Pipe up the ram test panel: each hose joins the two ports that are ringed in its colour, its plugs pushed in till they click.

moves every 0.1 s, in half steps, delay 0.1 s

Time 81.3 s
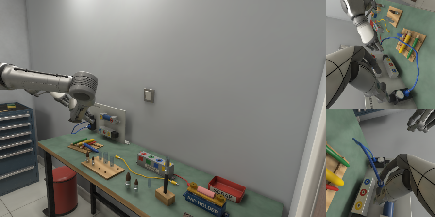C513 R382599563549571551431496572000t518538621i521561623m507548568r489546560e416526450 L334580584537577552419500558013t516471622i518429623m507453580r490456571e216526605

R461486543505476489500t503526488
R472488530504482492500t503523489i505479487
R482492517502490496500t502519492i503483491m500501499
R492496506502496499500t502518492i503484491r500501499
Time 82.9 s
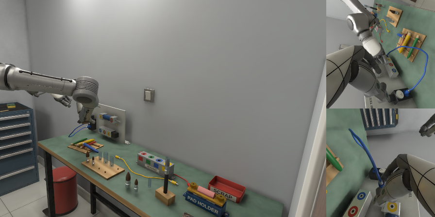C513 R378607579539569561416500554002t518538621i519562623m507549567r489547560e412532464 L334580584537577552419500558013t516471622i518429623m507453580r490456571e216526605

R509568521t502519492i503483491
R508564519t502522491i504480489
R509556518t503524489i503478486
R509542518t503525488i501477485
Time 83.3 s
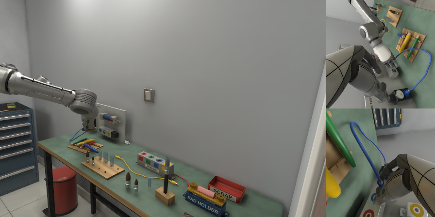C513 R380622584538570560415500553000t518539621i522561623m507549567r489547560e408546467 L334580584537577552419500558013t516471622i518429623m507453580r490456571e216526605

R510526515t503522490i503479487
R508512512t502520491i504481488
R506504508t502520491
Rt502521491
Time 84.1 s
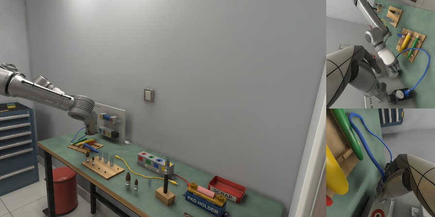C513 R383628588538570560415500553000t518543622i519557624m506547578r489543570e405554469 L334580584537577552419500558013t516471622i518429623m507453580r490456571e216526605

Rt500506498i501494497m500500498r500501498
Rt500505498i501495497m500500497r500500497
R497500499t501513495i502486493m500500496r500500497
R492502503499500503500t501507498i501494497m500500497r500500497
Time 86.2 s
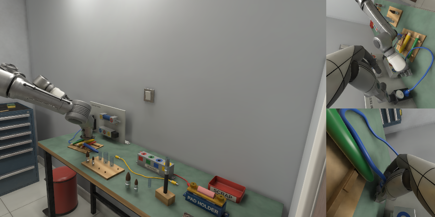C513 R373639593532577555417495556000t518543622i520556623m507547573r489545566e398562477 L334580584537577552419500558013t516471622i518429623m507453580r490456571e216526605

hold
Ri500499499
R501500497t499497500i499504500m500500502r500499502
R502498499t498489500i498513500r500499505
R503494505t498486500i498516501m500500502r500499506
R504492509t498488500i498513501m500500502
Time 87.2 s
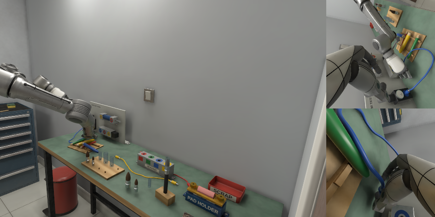C513 R374639595532577555417495556016t516528622i518573624m507547580r489544571e397561479 L334580584537577552419500558013t516471622i518429623m507453580r490456571e216526605

R502486506
R501476502
R499470496498502501500
R496470486498504501500
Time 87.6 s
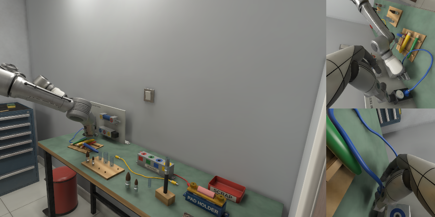C513 R375636597532577555417495556015t516529622i518573624m507547580r489544571e397559481 L334580584537577552419500558013t516471622i518429623m507453580r490456571e216526605

R495476474498510501500
R493486464497514502500
R496492457497516502500
R494494458497514502500
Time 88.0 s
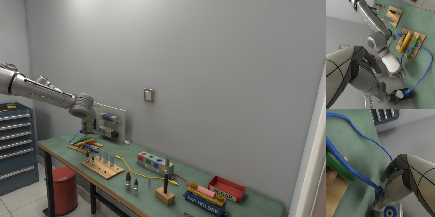C513 R374632592535579551421495562015t516529622i518573624m507547580r489544571e401552479 L334580584537577552419500558013t516471622i518429623m507453580r490456571e216526605

R495496467497512502500
R496496479498508501500
R497498488
hold
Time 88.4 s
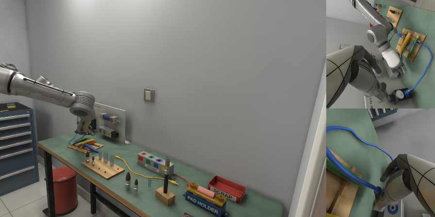C513 R374631585538580546427495568015t516529622i518573624m507547580r489544571e404550475 L334580584537577552419500558013t516471622i518429623m507453580r490456571e216526605

hold
R498498504500498500500
R494498509498496501500
R490498514498494501500
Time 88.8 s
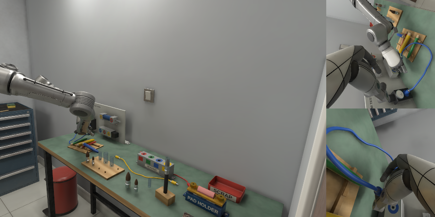C513 R373631585538580546427495568015t516529622i518573624m507547580r489544571e404550475 L334580584537577552419500558013t516471622i518429623m507453580r490456571e216526605

R489498519497492502500
R487500523498490504500
R487500523498490504500
R489506517497492502500
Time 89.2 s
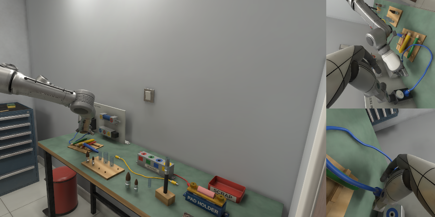C513 R371631589534582547423495564015t516529622i518573624m507547580r489544571e402549480 L334580584537577552419500558013t516471622i518429623m507453580r490456571e216526605

R493510512498494501500
R496518508
R497522502
R497520499
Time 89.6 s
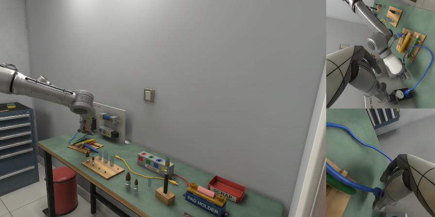C513 R369634593531583547421495561015t516529622i518573624m507547580r489544571e400551483 L334580584537577552419500558013t516471622i518429623m507453580r490456571e216526605

R497518499t500498500i500502500
R498512501t499494500i499506500
R497506499t498489500i498509500
R497500499t498486502i499509502
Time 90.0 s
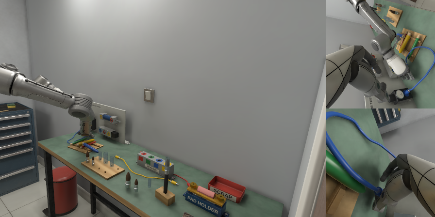C513 R369638593531583547421495560018t516527622i518575624m507547580r489544571e398555483 L334580584537577552419500558013t516471622i518429623m507453580r490456571e216526605

R496498501t497483505i500510505
R494498502t496480507i500509507
R494498502t498493506
R496498501t500501503
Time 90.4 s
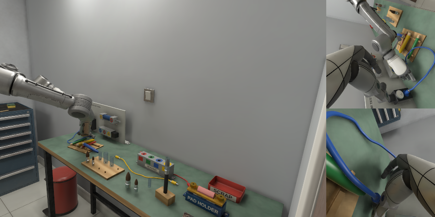C513 R368639594531583547421495561044t512508627i516589629m507547580r489544571e397555484 L334580584537577552419500558013t516471622i518429623m507453580r490456571e216526605

R498500501t501503501
R497502502t501504500
R496500501t501504499
R494500499t501504499
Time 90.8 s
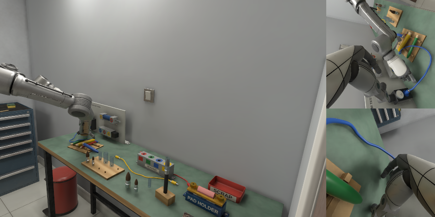C513 R367638595531583547421495561048t511505630i516591631m507547580r489544571e397554485 L334580584537577552419500558013t516471622i518429623m507453580r490456571e216526605

R493498500
R493496500t500501500
R496496501
R496494501t500502501
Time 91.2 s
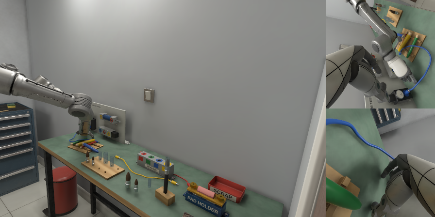C513 R366638595531583547421495561044t512509629i516591631m507547580r489544571e396554486 L334580584537577552419500558013t516471622i518429623m507453580r490456571e216526605

R496494501
hold
R497496499
hold
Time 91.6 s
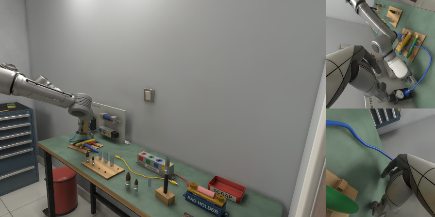C513 R365638596531583547421495561042t512510630i516591631m507547580r489544571e396554486 L334580584537577552419500558013t516471622i518429623m507453580r490456571e216526605

hold
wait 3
R499498496
hold
hold
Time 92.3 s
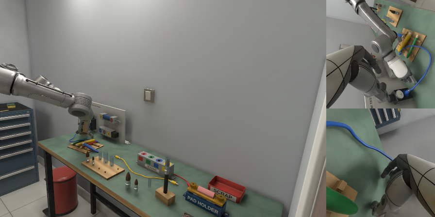C513 R365637595531583547421495561042t512510630i516591631m507547580r489544571e396554486 L334580584537577552419500558013t516471622i518429623m507453580r490456571e216526605

R501498497
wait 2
R501492497
R501484494
R503470491
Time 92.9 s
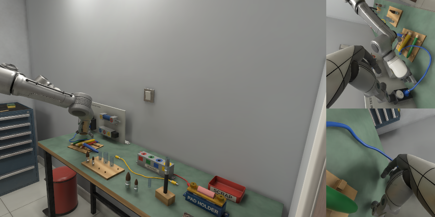C513 R365637595531583547421495561042t512510630i516591631m507547580r489544571e397554486 L334580584537577552419500558013t516471622i518429623m507453580r490456571e216526605

R509458484t501502498i500498498
R517446475497502502500t501505495i500495495
R528444462496506505500t502508492i500492492
R537454451494510509500t502510494i500491494
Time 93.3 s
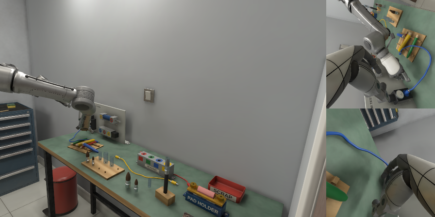C513 R368627591531583546421495562036t513514627i516586628m507547580r489544571e401545484 L334580584537577552419500558013t516471622i518429623m507453580r490456571e216526605

R548470442490516514500t502510497i501490498
R555484435488520518500t501507499i501493500
R557496434486522519500t501504500i501495500
R553508439487520516500t500503500i500496500
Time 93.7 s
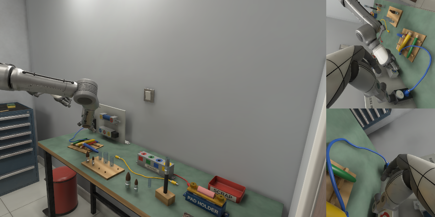C513 R379622578526589536430492571020t515525622i517575624m507547580r489544571e408535474 L334580584537577552419500558013t516471622i518429623m507453580r490456571e216526605

R548514449489516512500t500504500i500497500
R537520461493510507500t500499500i501495499
R527522472496506505500t500507498i502488496m500500497r500500498
R515518483t500502500i500499500m500501500r500500501
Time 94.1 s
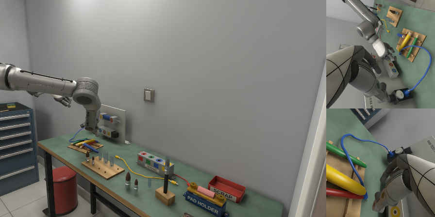C513 R388626568522594528439491579016t516527622i518571623m507547580r489544571e412533465 L334580584537577552419500558013t516471622i518429623m507453580r490456571e216526605

R509510492t500507499i500497499m500500499r500500499
Rt500499501i499506502m500500502r500500501
R501502497
hold
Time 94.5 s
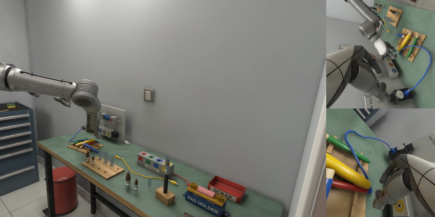C513 R390628567522594527439491579010t517531622i518569623m507547580r489543571e412535463 L334580584537577552419500558013t516471622i518429623m507453580r490456571e216526605

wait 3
R497496499
hold
R497498499
hold
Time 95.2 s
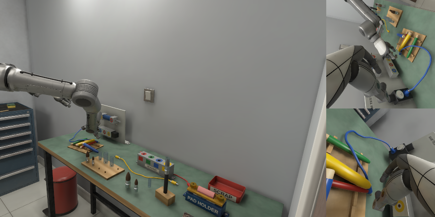C513 R390628567522594527439491579013t516530622i518571624m507547580r489544571e412535463 L334580584537577552419500558013t516471622i518429623m507453580r490456571e216526605

hold
hold
R500508500502494496500
R501518502504486492500
R502528503505482489500
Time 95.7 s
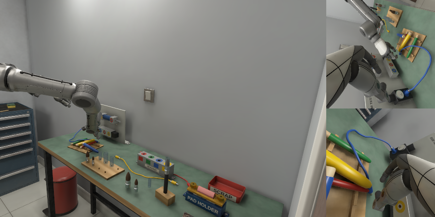C513 R390630567523593528437492577013t516530622i518571624m507547580r489544571e412536464 L334580584537577552419500558013t516471622i518429623m507453580r490456571e216526605

R504532502505480489500
R503528501504484495500
R499522498502490499500
R494516499500492500500
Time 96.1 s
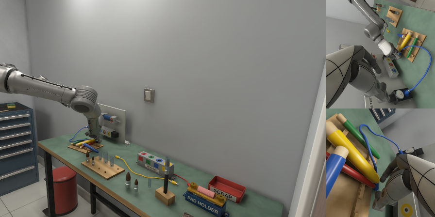C513 R391636568523591534427493568013t516530622i518571624m507547580r489544571e410542464 L334580584537577552419500558013t516471622i518429623m507453580r490456571e216526605

R492508503500492500500
R491502504500490500500
R487498506500490500500
R489496505500492500500
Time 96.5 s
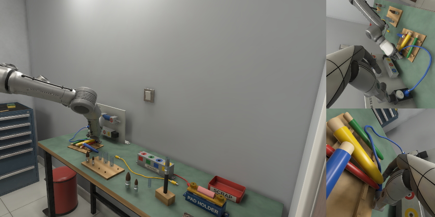C513 R390638569521591536423493563013t516530622i518571624m507547580r489544571e409544466 L334580584537577552419500558013t516471622i518429623m507453580r490456571e216526605

R493496504500494500500
R496498501
hold
hold
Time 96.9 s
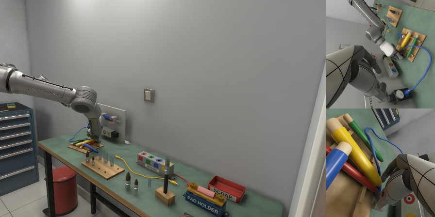C513 R388638570520591536421493561013t516530622i518571624m507547580r489544571e409543468 L334580584537577552419500558013t516471622i518429623m507453580r490456571e216526605

hold
hold
hold
hold
R499498498504502502500
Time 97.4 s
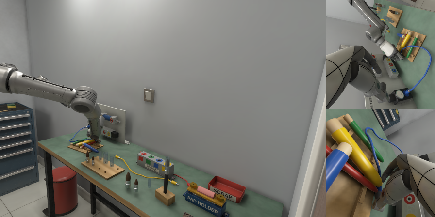C513 R388638570520591536421493561013t516530622i518571624m507547580r489544571e409543468 L334580584537577552419500558013t516471622i518429623m507453580r490456571e216526605

R499498498508506504500
R498500497512506507500
R499500496512506507500
hold
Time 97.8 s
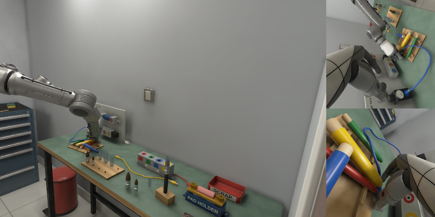C513 R388638570518590540423488562014t516530622i518571624m507547580r489544571e409548463 L334580584537577552419500558013t516471622i518429623m507453580r490456571e216526605

R499500498503502501500
hold
Rt500502500i500498500
Rt501505500i501495500
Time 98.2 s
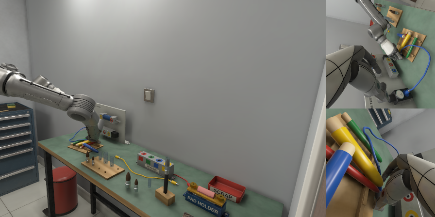C513 R388638570517589542424485564013t516530622i518571624m507547580r489544571e408551461 L334580584537577552419500558013t516471622i518429623m507453580r490456571e216526605

hold
Rt501505500i501495500
Rt501505500i500495500
Rt501505500i500495500
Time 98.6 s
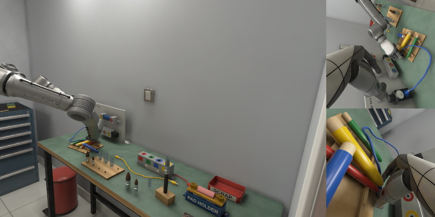C513 R388638570517589542424485563006t517534622i519567624m507547580r489544571e408552461 L334580584537577552419500558013t516471622i518429623m507453580r490456571e216526605

Rt500501500i500499500
Rt501510496i502490495m500500498r500500499
Rt502521491i504480488m500500496r500500497
Rt502524489i504478486
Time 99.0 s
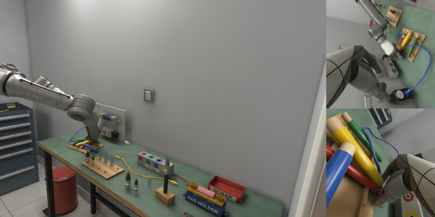C513 R388638570517589542424485563003t517536622i519564624m507547580r489544571e408552461 L334580584537577552419500558013t516471622i518429623m507453580r490456571e216526605

Rt502519492i503484492m500500497r500500497
Rt501513495i502490496m500500497r500500497
Rt501512495i500491496m500500497r500500497
Rt501512495m500500497r500500497
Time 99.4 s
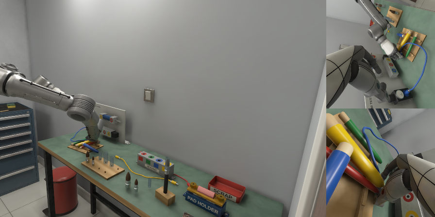C513 R388638570517589542424485564001t518538622i521562623m507547575r489544567e408552461 L334580584537577552419500558013t516471622i518429623m507453580r490456571e216526605

Rt501512495m500500497r500501497
Rt501512495m500500497r500501497
Rt501512495m500500497r500501497
R497496499t501513495m500501497r500501498
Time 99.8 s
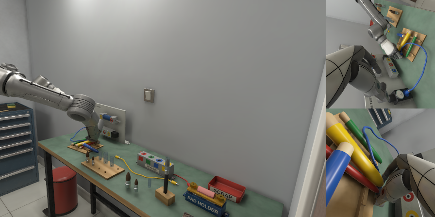C513 R388638570517589542424485563001t517537622i519562622m507547571r489544563e408552461 L334580584537577552419500558013t516471622i518429623m507453580r490456571e216526605

R497494502t501513495
R493488504t501513495m500501498r500502499
R492480506502500499500t501513495
R489470509504500495500t501513495
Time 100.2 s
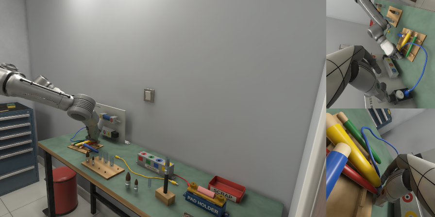C513 R388637571517589542424485564002t517537622i519562622m507548568r489546561e408551461 L334580584537577552419500558013t516471622i518429623m507453580r490456571e216526605

R486462512504498492500t501513495
R485454510508498487500t501513495
R484450508512500482500t501513495
R481450508516498477500t501513495
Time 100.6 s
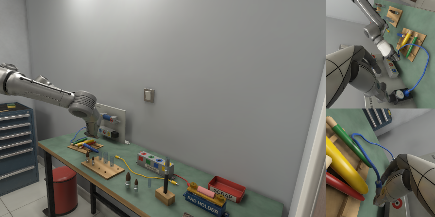C513 R385630573522586546423487562002t517537622i519562622m507548567r489547560e410547461 L334580584537577552419500558013t516471622i518429623m507453580r490456571e216526605

R481450508518498473500t501513495
R479456509520498472500t501514494i502490495
R479464512520498472500t501513494i502491496e494518499
R480476513518498476500t501513494e492520506
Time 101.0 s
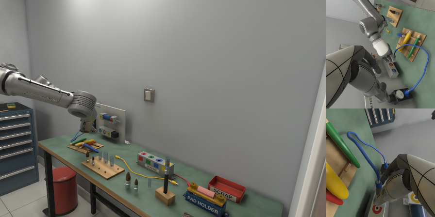C513 R382619576537574557420493560002t517537622i519562622m507548567r489547560e410548458 L334580584537577552419500558013t516471622i518429623m507453580r490456571e216526605

R482486512516498480500t501513495
R485494510510498486500t501513495
R490498507506498491500t501513495
R496498501504500495500t501513495
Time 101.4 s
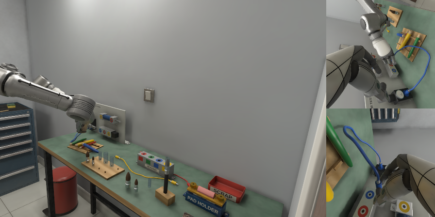C513 R379615579546561565419499559002t518537622i520562623m507548567r489547560e409551459 L334580584537577552419500558013t516471622i518429623m507453580r490456571e216526605

Rt501513495
R499498498t501513495
Rt501513495
Rt501513495
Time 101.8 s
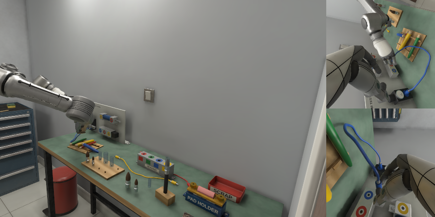C513 R379615579547559566419500559002t518537622i520562623m507548567r489547560e408553459 L334580584537577552419500558013t516471622i518429623m507453580r490456571e216526605

Rt501513495
R500500500t501513495
R501506504t501513495i501491497
R502514511500502500500t501513495
R507524517497504499500t501513494
R511530524497504499500t501513495i501491496
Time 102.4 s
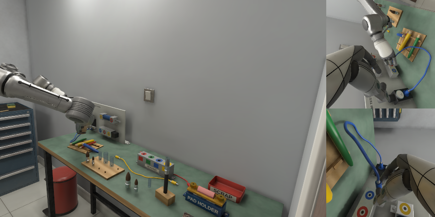C513 R379617581548559565419500559002t518538622i519562623m507548567r489547560e407555460 L334580584537577552419500558013t516471622i518429623m507453580r490456571e216526605

R513532527500504500500t501513495
R511528524500504500500t501516493i502488494
R510518519t502519492i503486493
R509508513t502521490i503483491
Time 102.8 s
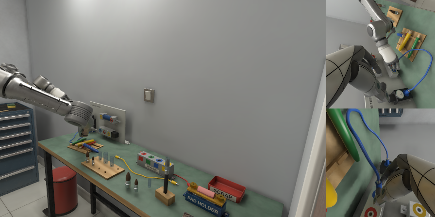C513 R382624586549560563421500561002t518538622i519562623m507548567r489547560e404560464 L334580584537577552419500558013t516471622i518429623m507453580r490456571e216526605

R506502508t501516493i501488495r500500499
R504500502t501512494i499491496
Rt501512495
R499498498t501512494i501491496
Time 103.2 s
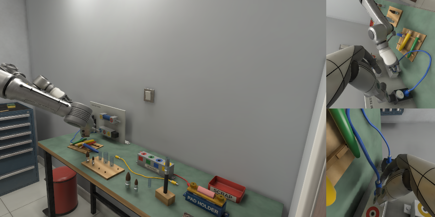C513 R384626589550560563421501562001t518538622i519562623m507548567r489547560e402562466 L334580584537577552419500558013t516471622i518429623m507453580r490456571e216526605

Rt501513494
Rt501513494r500500501
Rt501513494
Rt501513495
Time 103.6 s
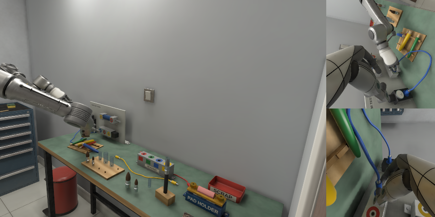C513 R384626589550560563421501562002t518538622i519562623m507548567r489547560e402562466 L334580584537577552419500558013t516471622i518429623m507453580r490456571e216526605

Rt501512495
R500498500t501512495
R503498501t501512495
R505496504501502502500t501512495
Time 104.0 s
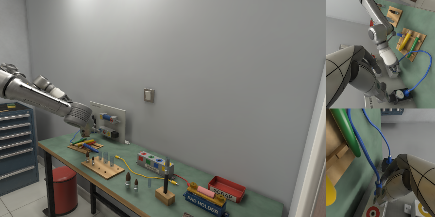C513 R384626589550560563421501562001t518538622i519562623m507548567r489547560e402562466 L334580584537577552419500558013t516471622i518429623m507453580r490456571e216526605

R506496506t501513495
R506498506t501513495
R504498507t501512495
R503498505t501512495
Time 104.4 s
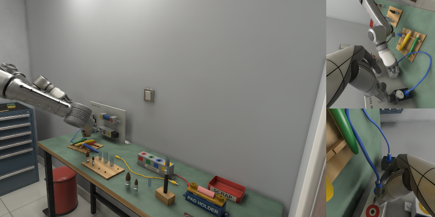C513 R385626591550560563422500562001t518538622i519562623m507548567r489547560e402562466 L334580584537577552419500558013t516471622i518429623m507453580r490456571e216526605

R502498503t501513495i502490496
R502498503t501516493i502487494
Rt502519492i503485492
Rt502522491i504482491
